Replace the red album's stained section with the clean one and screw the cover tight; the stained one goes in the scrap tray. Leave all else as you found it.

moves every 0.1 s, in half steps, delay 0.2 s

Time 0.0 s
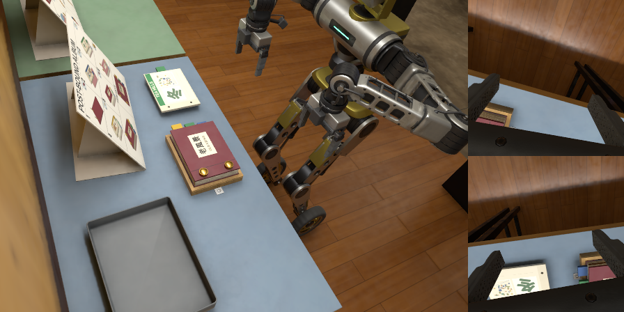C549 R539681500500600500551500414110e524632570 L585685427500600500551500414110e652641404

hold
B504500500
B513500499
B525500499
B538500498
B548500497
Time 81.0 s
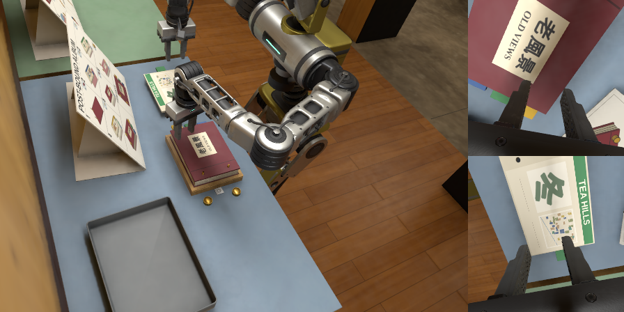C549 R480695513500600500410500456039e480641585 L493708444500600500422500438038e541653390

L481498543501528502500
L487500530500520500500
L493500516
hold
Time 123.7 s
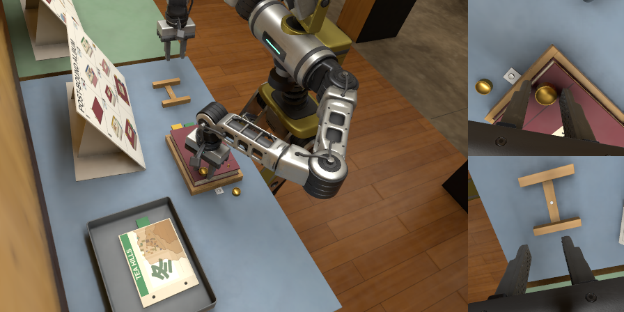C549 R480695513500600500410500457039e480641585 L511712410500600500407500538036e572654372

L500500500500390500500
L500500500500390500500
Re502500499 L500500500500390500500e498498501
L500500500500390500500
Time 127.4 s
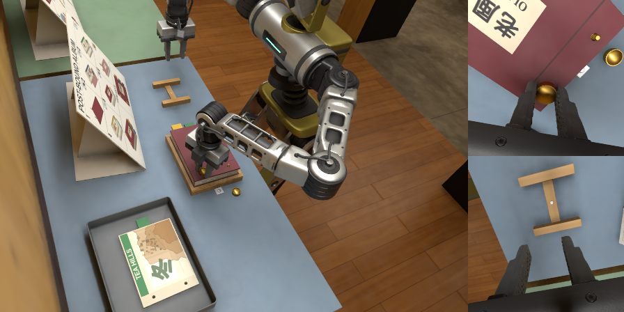C549 R480695513500600500410500457039e480640585 L510712410500600500556500417024e572655372

L502500499500610500500
L502500499500612500500
L502500499500612500500
L500500500500610500500e498492501
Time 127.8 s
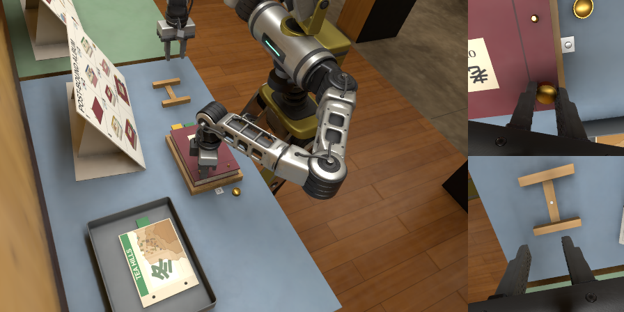C549 R480695513500600500410500457039e480642585 L510712410500600500487500401024e572654372

L500500500500610500500
L500500500500610500500
L500500500500610500500
L499500498500610500500
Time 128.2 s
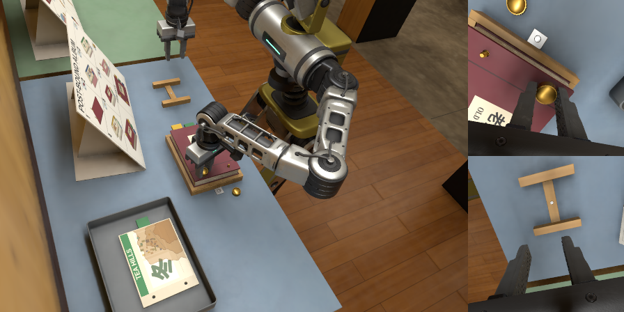C549 R480695513500600500410500457039e480641585 L511712410500600500412500452024e572654372

L499500498500610500500e497492499
L499500498500610500500
L499500498498610501500
L499500498498610501500
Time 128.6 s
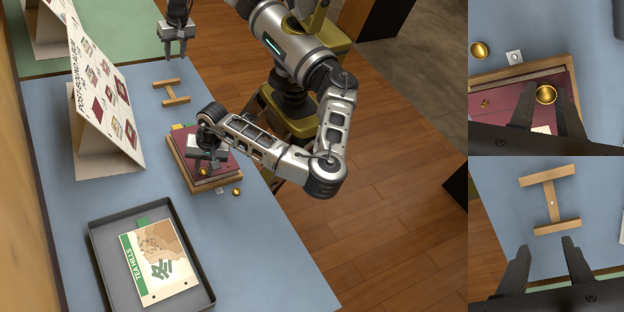C549 R480695513500600500410500457039e480641585 L511712410500600500405500532024e572653372

L499500498500610500500
L499500498500610500500e500496500
L499500498500610500500
L498500501500610500500
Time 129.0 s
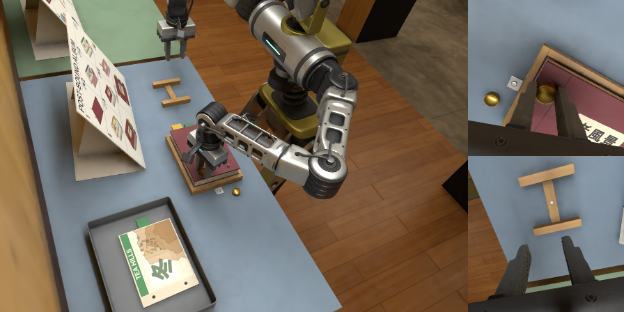C549 R480695513500600500410500457039e480641585 L511713410500600500451500587024e572654372

L498500501500610500500
L498500501501586502500e499492498
L498500501501542502500
hold
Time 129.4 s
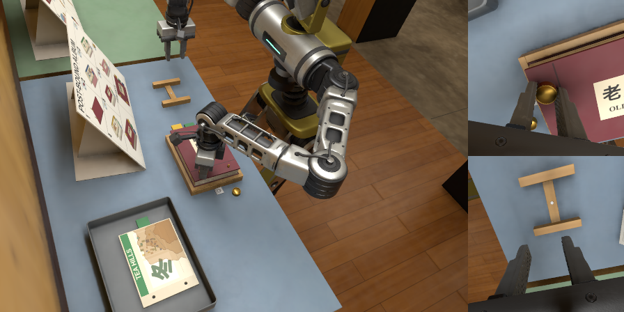C549 R480695513500600500410500457039e480641585 L511713410500600500529500596024e572653372

L498500501500502500500
hold
hold
L498500501501498502512
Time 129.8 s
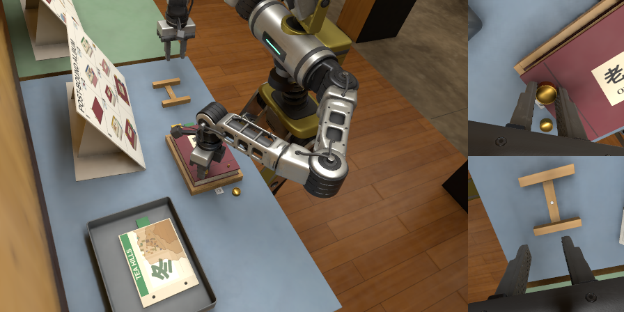C549 R480695513500600500410500457039e480641585 L511713410500600500539500592024e572652372

hold
L500500500500500500500
hold
L500500500500474500500
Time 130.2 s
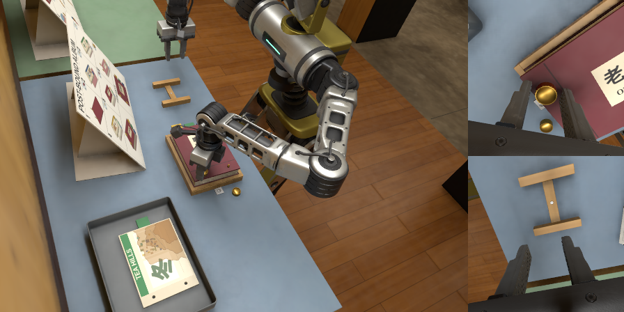C549 R480695513500600500410500457039e480641585 L510712410500600500539500592036e572653372

L500500500500430500500
L500502500500400500500
L500502500500392500500
L500500500500390500500
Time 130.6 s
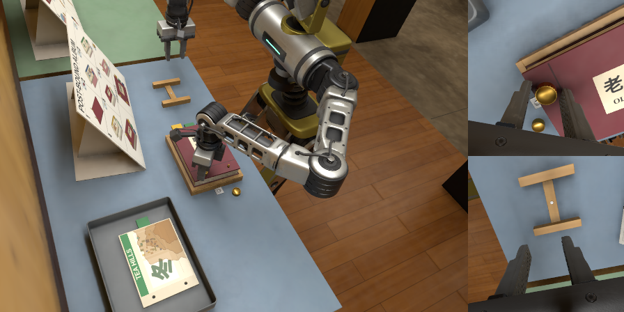C549 R480695513500600500410500457039e480641585 L511713410500600500506500600036e572653372

L500498500500390500500e502498499
L500500500500390500500
L500500500500390500500
L500500500500390500500e497496499
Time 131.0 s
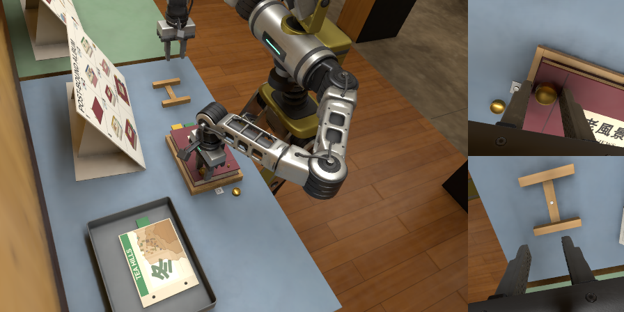C549 R480695513500600500410500457039e480641585 L511713410500600500423500564036e572654372

L500500500500390500500
L501500502500390500500
L501500502502390499500
L500500500500390500500
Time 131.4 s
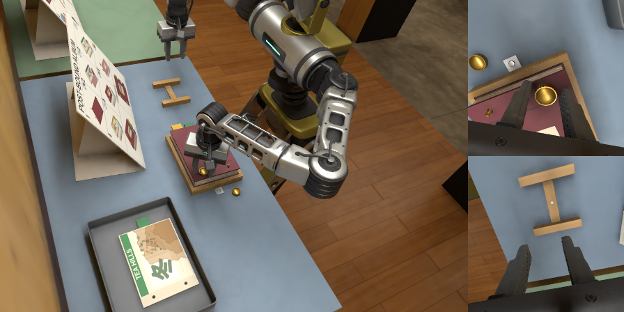C549 R480695513500600500410500457039e480642585 L511713410500600500401500487036e572654372

L499500498500390500500e498498501
L500500500500390500500
L500500500500390500500
L500502500502390499500
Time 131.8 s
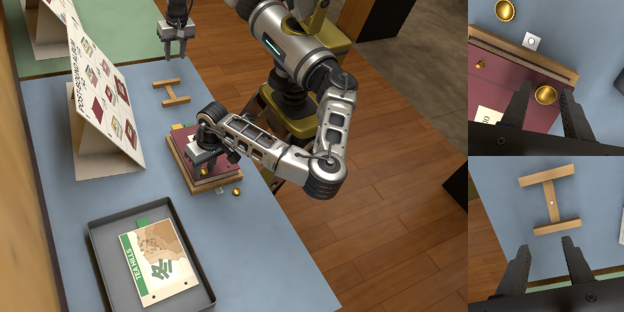C549 R480695513500600500410500457039e480641585 L511712410500600500435500424036e572654372

L500500500500390500500e502500499
L500500500500388500500
L500500500500390500500
L500500500500390500500e502500499
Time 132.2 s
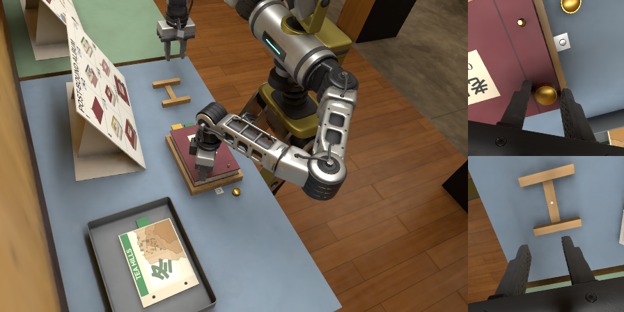C549 R480695513500600500410500457039e480641585 L511713410500600500512500401036e572655372

L500500500500390500500
L500500500500390500500
L500500500500390500500e502500499
L500500500500390500500
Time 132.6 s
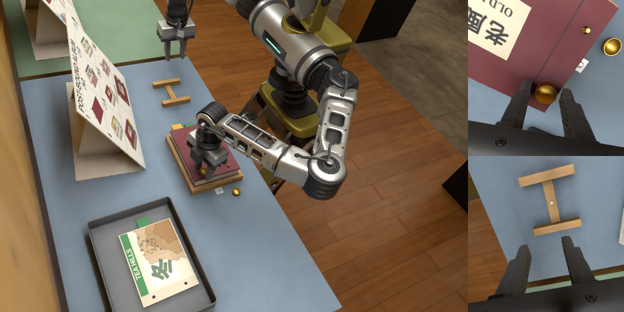C549 R480695513500600500410500457039e480640585 L511713410500600500581500442036e572655372

L500500500500390500500
L500500500500390500500e503500498
L500500500501390502500
L500500500500414500500
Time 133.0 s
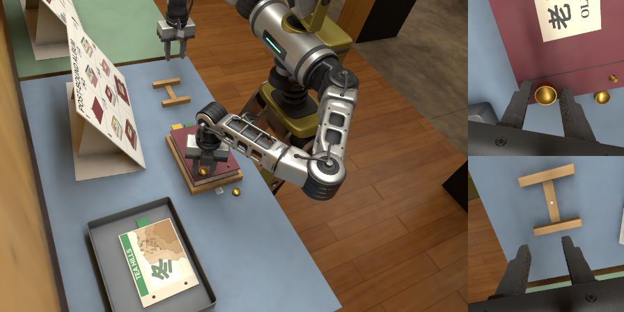C549 R480695513500600500410500457039e480640585 L511713410500600500595500531036e572655372

L500500500500458500500
hold
hold
L500500500500500500480
